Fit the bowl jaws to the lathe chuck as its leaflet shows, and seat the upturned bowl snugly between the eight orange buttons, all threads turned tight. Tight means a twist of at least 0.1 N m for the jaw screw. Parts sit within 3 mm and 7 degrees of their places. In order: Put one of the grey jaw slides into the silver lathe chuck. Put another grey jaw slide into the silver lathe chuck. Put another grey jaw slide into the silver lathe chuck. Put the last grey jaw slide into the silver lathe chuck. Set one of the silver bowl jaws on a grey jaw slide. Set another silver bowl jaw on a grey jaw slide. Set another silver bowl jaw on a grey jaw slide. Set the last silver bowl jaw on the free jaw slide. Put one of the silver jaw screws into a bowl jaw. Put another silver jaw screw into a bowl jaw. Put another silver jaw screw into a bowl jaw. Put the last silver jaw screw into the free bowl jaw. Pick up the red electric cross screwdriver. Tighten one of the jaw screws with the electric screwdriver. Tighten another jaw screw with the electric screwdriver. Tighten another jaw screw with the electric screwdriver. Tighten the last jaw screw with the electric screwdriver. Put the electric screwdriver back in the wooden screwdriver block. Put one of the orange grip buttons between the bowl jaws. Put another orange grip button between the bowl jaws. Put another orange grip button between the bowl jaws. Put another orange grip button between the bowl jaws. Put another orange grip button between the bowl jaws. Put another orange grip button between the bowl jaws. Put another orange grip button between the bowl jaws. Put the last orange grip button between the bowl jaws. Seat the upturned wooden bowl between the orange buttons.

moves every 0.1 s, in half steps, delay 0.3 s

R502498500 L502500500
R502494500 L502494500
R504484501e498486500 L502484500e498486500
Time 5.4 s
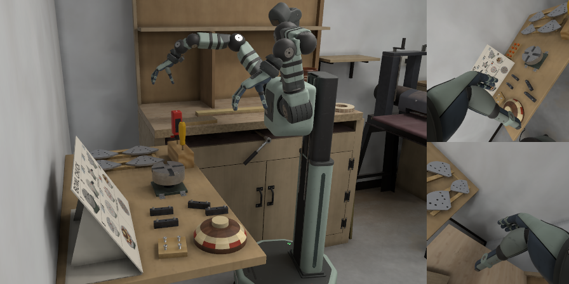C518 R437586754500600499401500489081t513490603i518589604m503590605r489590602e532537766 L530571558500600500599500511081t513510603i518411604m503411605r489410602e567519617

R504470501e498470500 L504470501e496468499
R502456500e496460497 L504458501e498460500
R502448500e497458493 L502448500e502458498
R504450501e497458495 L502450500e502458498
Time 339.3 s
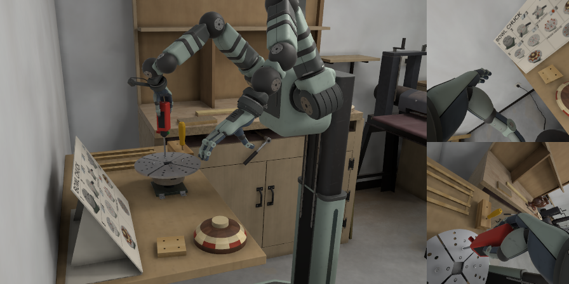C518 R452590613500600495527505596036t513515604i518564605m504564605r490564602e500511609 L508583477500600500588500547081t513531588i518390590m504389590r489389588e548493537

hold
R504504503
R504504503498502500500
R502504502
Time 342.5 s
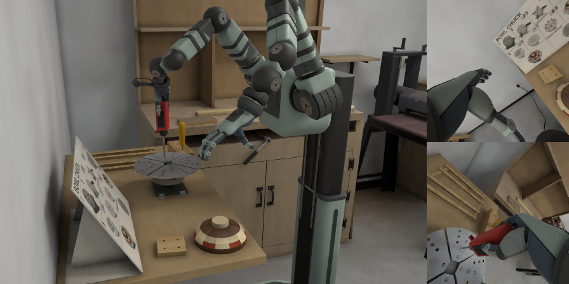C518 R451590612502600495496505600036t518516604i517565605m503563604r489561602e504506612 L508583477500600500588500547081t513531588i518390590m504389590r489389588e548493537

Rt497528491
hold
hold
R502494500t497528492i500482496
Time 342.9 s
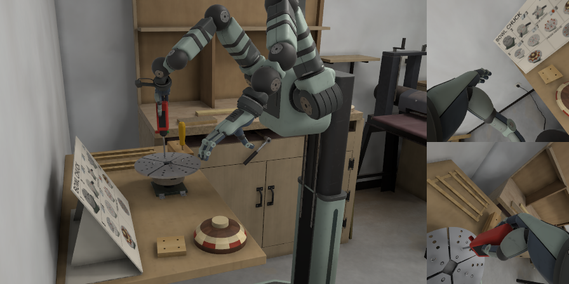C518 R451590612502600495488505599036t516515604i517564605m503564604r490562602e505505613 L508583477500600500588500547081t513531588i518390590m504389590r489389588e548493537

R502488502
R502480500
R500476498500496500500
R496474489500490500500
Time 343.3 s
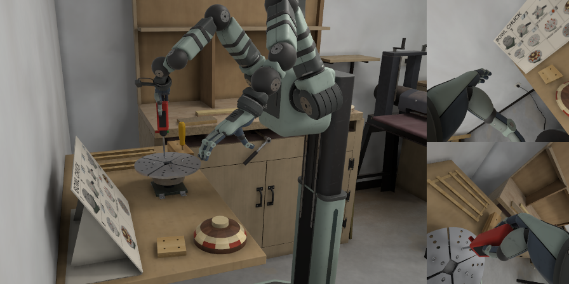C518 R451589612502600495488505599036t514515604i517564605m503564604r490563602e505505613 L508583477500600500588500547081t513531588i518390590m504389590r489389588e548493537

R491474476500484500500
R483478462502476500500
R478482450502470500500
R480488449502470500500
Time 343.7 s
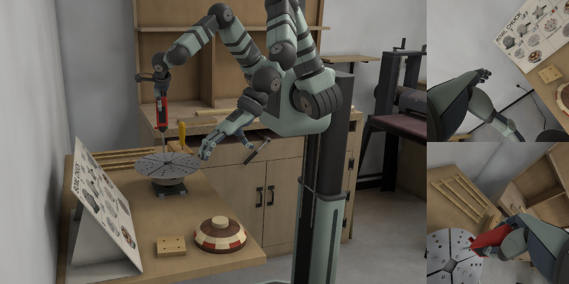C518 R449584609502600496481505598036t512514605i517563605m503564604r490563602e508503610 L508583477500600500588500547081t513531588i518390590m504389590r489389588e548493537

R483492456502474502500
R488496469500480502500
R494496480500486500500
hold
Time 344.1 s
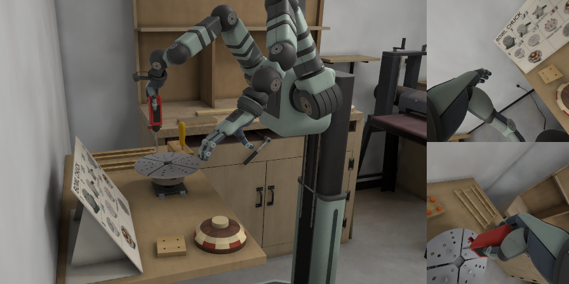C518 R445581599502600498462503592036t512514605i517563605m503564604r490563602e510505605 L508583476500600500588500547081t513531588i518390590m504389590r489389588e548493537

R502496500
hold
Rt501530491i500484496r500495499
hold
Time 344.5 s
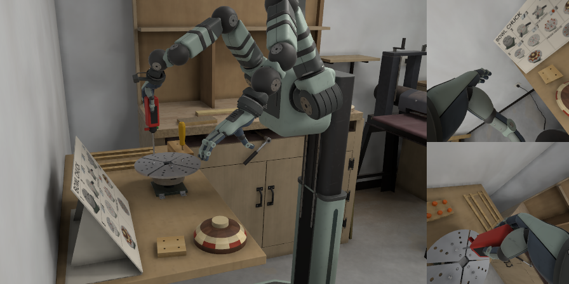C518 R443581595502600499454502589036t512514605i517563605m503564604r490563602e511506602 L508583477500600500588500547081t513531588i518390590m504389590r489389588e548493537

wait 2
R502504500
R498514498498500500500
R497520495
R497522495
R498518498
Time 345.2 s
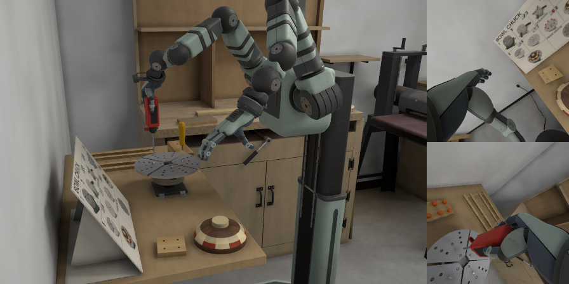C518 R443582595502600498454503589036t512514605i517563605m503564604r489563602e511506602 L508583477500600500588500547081t513531588i518390590m504389590r489389588e548493537

R500514500498500500500
R504510503
R504506503
R504504503
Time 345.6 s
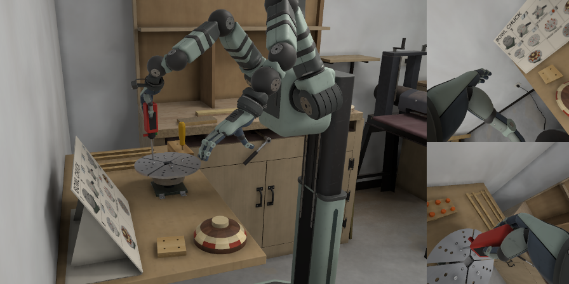C518 R442587593503600498454503589036t512514605i517563605m503564604r489563602e508509601 L508583477500600500588500547081t513531588i518390590m504389590r489389588e548493537

hold
hold
hold
hold
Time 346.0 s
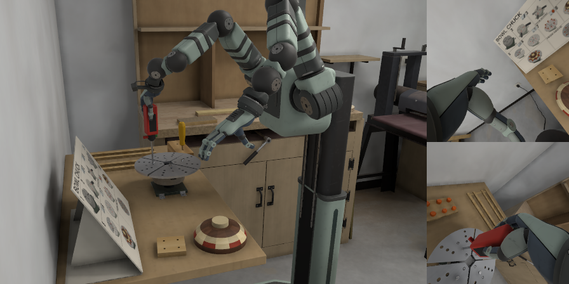C518 R442588593502600497454504589036t512514605i517563605m503564604r489563602e507509602 L508583477500600500588500547081t513531588i518390590m504389590r489389588e548493537

hold
hold
hold
R502504502t502530491m501494499
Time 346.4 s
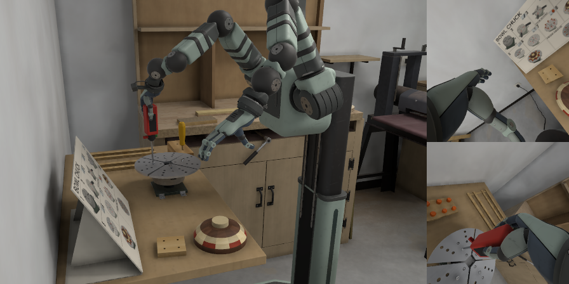C518 R442588593502600497454504589036t512514605i517563605m503563604r489563602e507509602 L508583477500600500588500547081t513531588i518390590m504389590r489389588e548493537

hold
R502506500
R502506498
R504506499500502500500
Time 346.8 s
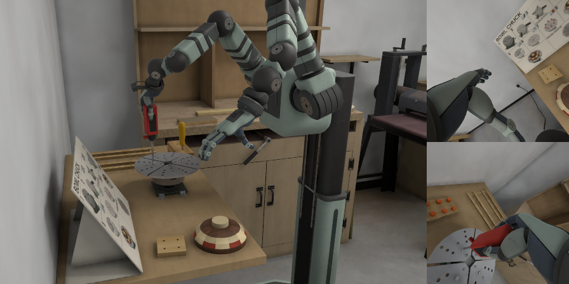C518 R442588593502600497454504589036t512514605i517563605m503564604r489563602e507509602 L508583477500600500588500547081t513531588i518390590m504389590r489389588e548493537

hold
R505506503
R505506505
R505506507
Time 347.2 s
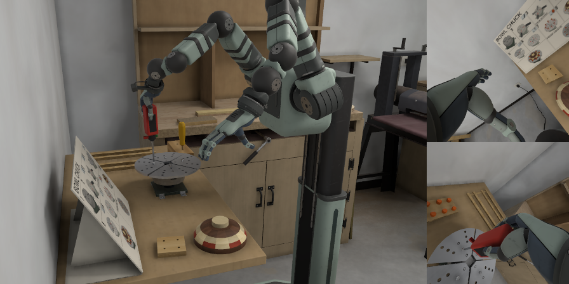C518 R442589593502600497455503589036t512514605i517563605m504564604r489563602e507510601 L508583477500600500588500547081t513531588i518390590m504389590r489389588e548493537

R503506507500502498500
hold
R499506504
R499506504
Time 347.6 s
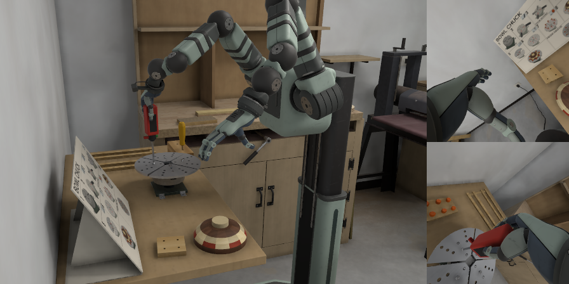C518 R442589593502600497455503589036t512514605i517563605m504564604r489563602e507510601 L508583476500600500588500547081t513531588i518390590m504389590r489389588e548494537

R500506502
Rt503530491
R502506500498502500500
R504506501
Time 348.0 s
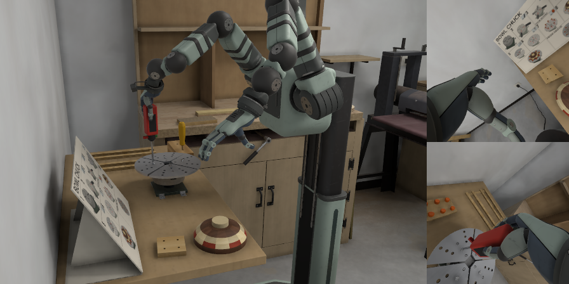C518 R442589594502600497456503590036t512514605i517563605m504564604r489563602e507510601 L508583476500600500588500547081t513531588i518390590m504389590r489389588e548494537

R506506501
hold
hold
hold
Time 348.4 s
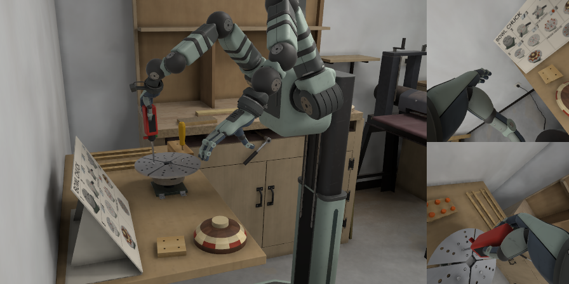C518 R441589593502600497457504590036t513514605i517563605m504564604r489563602e506510601 L508583477500600500588500547081t513531588i518390590m504389590r489389588e548494537

hold
hold
hold
hold
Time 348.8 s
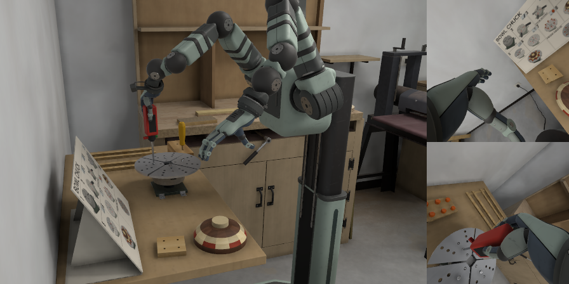C518 R442589593502600497457504590036t513514605i517563605m504564604r489563602e506510601 L508583476500600500588500547081t513531588i518390590m504389590r489389588e548493537

R504506503500502498500
hold
hold
R504506503500500500500
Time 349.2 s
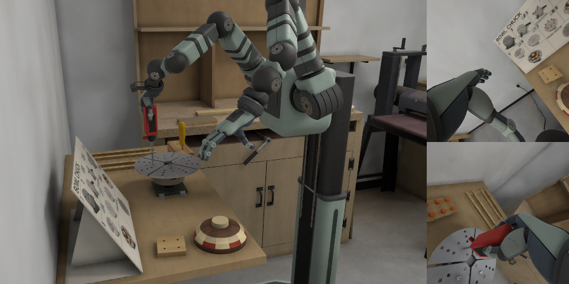C518 R442589593502600497457504590036t513514605i517563605m504564604r489563602e506510601 L508583477500600500588500547081t513531588i518390590m504389590r489389588e548494537

hold
hold
R502506502
R502506502498502500500
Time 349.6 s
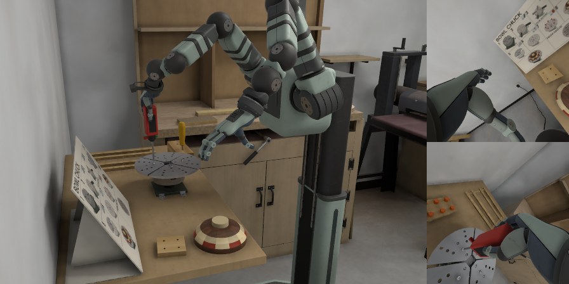C518 R442589593502600497458503591036t513514605i517563605m504564604r489563602e506511601 L508583476500600500588500547081t513531588i518390590m504389590r489389588e548493537

hold
R504506503
R504508503
R504506503500502498500
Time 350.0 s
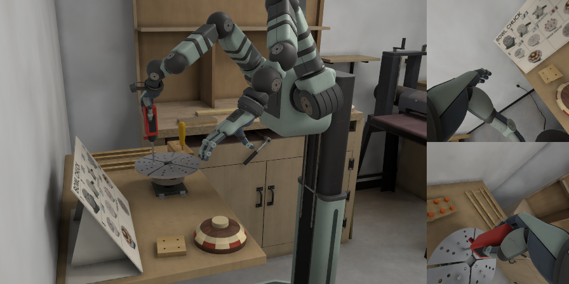C518 R442589593502600497458504591036t513514605i517563605m504564604r489563602e506511601 L508583476500600500588500547081t513531588i518390590m504389590r489389588e548493537

hold
hold
R502506500500500500500
hold
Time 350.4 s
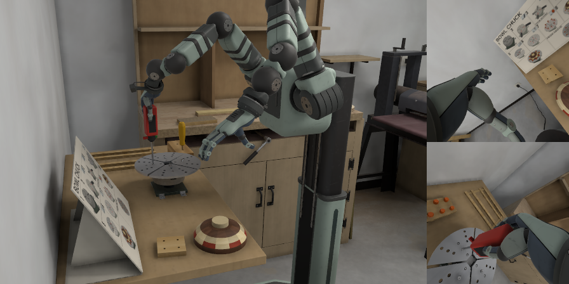C518 R442589593502600497459504591036t513514605i517563605m504564604r489563602e506511601 L508583477500600500588500547081t513531588i518390590m504389590r489389588e548493537

R504506503
hold
hold
hold
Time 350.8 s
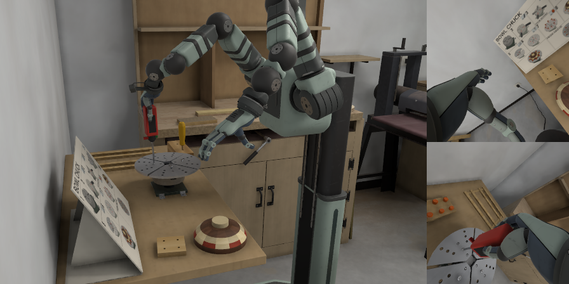C518 R442589593502600497460503591036t513514605i517563605m504564604r489563602e506511600 L508583477500600500588500547081t513531588i518390590m504389590r489389588e548494537

hold
hold
hold
R502506502500502498500
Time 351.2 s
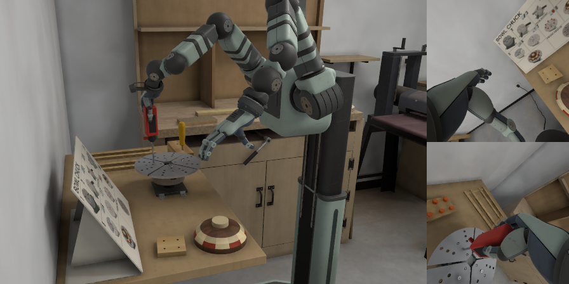C518 R442589593502600497460504591036t513514605i517563605m504564604r489563602e506511600 L508583476500600500588500547081t513531588i518390590m504389590r489389588e548493537

hold
R504506501
hold
hold
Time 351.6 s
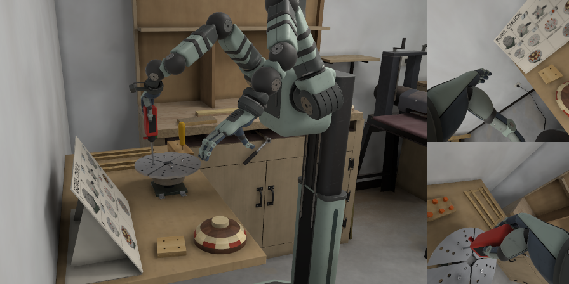C518 R442589593502600497460504592036t513514605i517563605m504564604r489563602e506511600 L508583477500600500588500547081t513531588i518390590m504389590r489389588e548493537

R504508503
R504508503498502500500
hold
hold
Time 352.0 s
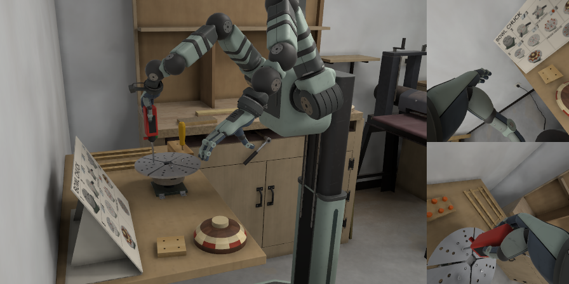C518 R442590593502600497461503592036t513514605i517563605m504564604r489563602e506512600 L508583477500600500588500547081t513531588i518390590m504389590r489389588e548493537

hold
hold
R502506502500502500500
hold
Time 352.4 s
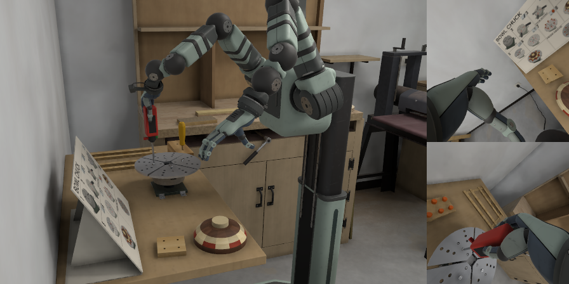C518 R442590593502600497461504592036t513514605i517563605m504564604r489563602e506511600 L508583477500600500588500547081t513531588i518390590m504389590r489389588e548493537

hold
R504506501500500498500
hold
Rt501529491m499494499r501495499
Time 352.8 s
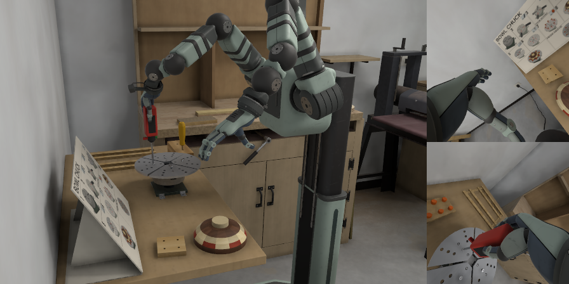C518 R442590593502600497462504593036t513514605i517563605m504564604r489563602e506512600 L508583477500600500588500547081t513531588i518390590m504389590r489389588e548494537

R504506503
R504506503500502500500
hold
R504508503
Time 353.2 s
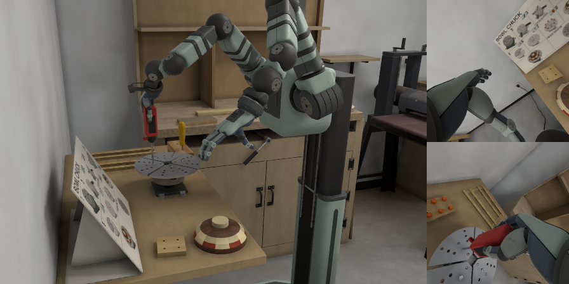C518 R442590593502600497462504593036t513514605i517563605m503564604r490563602e506512600 L508583476500600500588500547081t513531588i518390590m504389590r489389588e548493537

hold
R504506503
R504506503500502498500
hold
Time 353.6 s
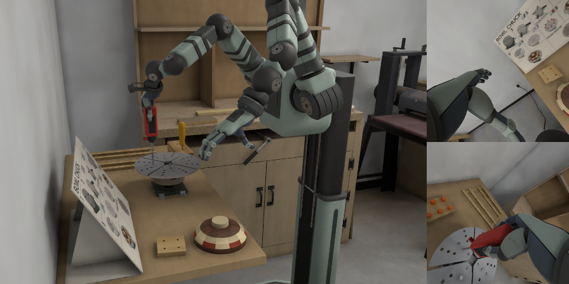C518 R442590593502600497463504593036t513515604i517563605m503564604r490563602e506512600 L508583477500600500588500547081t513531588i518390590m504389590r489389588e548493537

hold
R504504503
hold
hold
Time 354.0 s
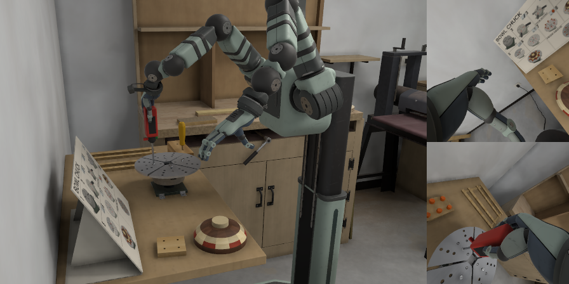C518 R442590593502600497464504593036t513515604i517563605m503564605r490563602e505513599 L508583477500600500588500547081t513531588i518390590m504389590r489389588e548494537

R502506500500502500500
hold
hold
hold
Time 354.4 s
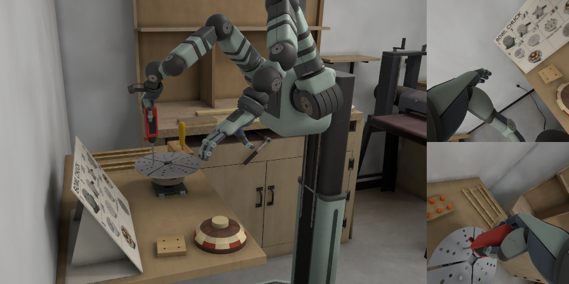C518 R442590593502600497464504593036t512515604i517563605m503564605r490564602e505512599 L508583477500600500588500547081t513531588i518390590m504389590r489389588e548493537

R502506502498502500500
Rr500495499
hold
R502498502500500500500t510530492i500487497m500493498r500494499
